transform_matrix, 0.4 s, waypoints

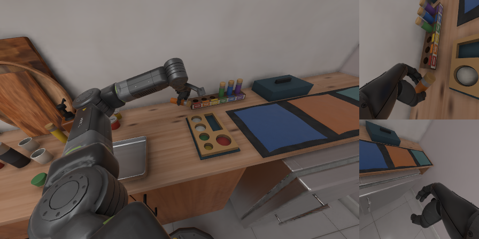R 470 -329 221, 0 0 -100, 100 -9 0, 42, tips 15 18 124, 23 75 126, 7 75 125, -10 40 66, -22 39 60. L 489 430 87, -7 37 -93, -98 -21 0, 24, tips 15 -26 124, 24 -66 125, 6 -66 125, -10 -43 56, -22 -41 51. Base. Head 43 36. Camera 123 60 416, 51 56 -65, 68 -73 -9
right matrix: 0.088 0.996 0.000 0.470 0.996 -0.088 0.004 -0.329 0.004 0.000 -1.000 0.221; gripper: 0.042; thumb: 0.015 0.018 0.124; index: 0.023 0.075 0.126; middle: 0.007 0.075 0.125; ring: -0.010 0.040 0.066; little: -0.022 0.039 0.060
left matrix: 0.193 -0.979 -0.073 0.489 -0.907 -0.206 0.366 0.430 -0.374 -0.004 -0.928 0.087; gripper: 0.024; thumb: 0.015 -0.026 0.124; index: 0.024 -0.066 0.125; middle: 0.006 -0.066 0.125; ring: -0.010 -0.043 0.056; little: -0.022 -0.041 0.051
base: 0.000 0.000 0.000
head: 0.752 0.620

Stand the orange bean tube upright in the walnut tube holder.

right thumb: 0.015 0.018 0.125; little: -0.021 0.039 0.060
left matrix: 0.202 -0.977 -0.073 0.490 -0.908 -0.215 0.360 0.430 -0.367 -0.006 -0.930 0.091; gripper: 0.009; thumb: 0.017 -0.044 0.119; index: 0.023 -0.057 0.123; middle: 0.005 -0.056 0.121; ring: -0.011 -0.042 0.056; little: -0.021 -0.041 0.052
head: 0.750 0.620
